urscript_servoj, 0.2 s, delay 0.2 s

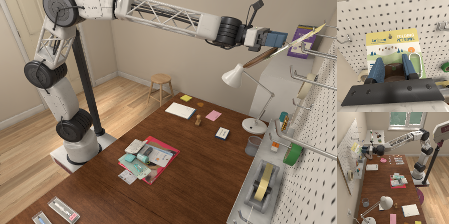R joints -27 -9 36 74 68 -31 110, 889 339 724, 100 -2 3, -3 -100 7, 43. Camera 961 -424 901, -46 67 -58, 82 57 1
servoj([-0.4673, -0.1596, 0.6197, 1.2983, 1.1844, -0.5348, 1.9253])
rq_move(138)

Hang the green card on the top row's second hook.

servoj([-0.4544, -0.2060, 0.8592, 1.1652, 0.7225, -0.7512, 2.3383])
rq_move(153)
